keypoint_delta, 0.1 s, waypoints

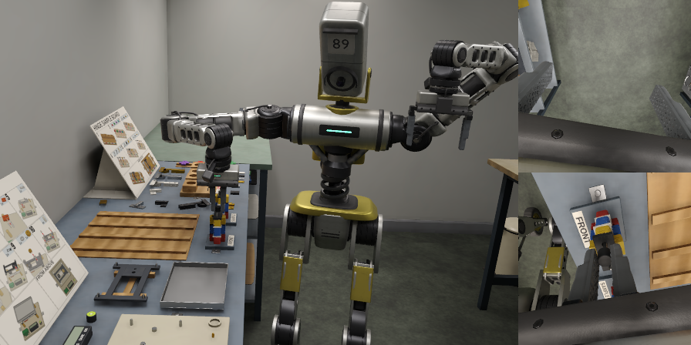R -96 475 1215, 0 99 15, -100 0 -1, 15. L 437 243 1101, 0 100 0, 98 0 -21, 110. Base. Camera 595, 1 29 96, 100 -4 0

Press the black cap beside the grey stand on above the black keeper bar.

R499505500484499500514500500 L500500500 B501500500
